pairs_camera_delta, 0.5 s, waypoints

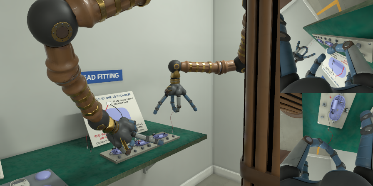R 223 118 1367, 4 99 14, -17 -13 98, 0, tips 0 -7 163, 131 0 169, 0 9 163, -131 0 169. L -26 222 1041, 45 43 78, -25 90 -36, 12, tips 0 16 163, 146 -1 158, 0 -16 163, -146 0 158. Base. Camera 1302, -4 -99 -13

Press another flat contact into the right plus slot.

R: position x=-7 y=-9 z=-85 rotation rx=+0.9 ry=+25.6 rz=+3.5 thumb thumb_x=+0 thumb_y=+2 thumb_z=-1 index index_x=-1 index_y=+0 index_z=+1 middle middle_x=+0 middle_y=-4 middle_z=-3 ring ring_x=+2 ring_y=+0 ring_z=+1 | L: position x=+0 y=+0 z=+0 grip=-1 thumb thumb_x=+0 thumb_y=+0 thumb_z=+0 index index_x=+0 index_y=+0 index_z=+0 middle middle_x=+0 middle_y=+0 middle_z=+0 ring ring_x=+0 ring_y=+0 ring_z=+0 | base forward=+0 left=+0 turn_left=+0.0
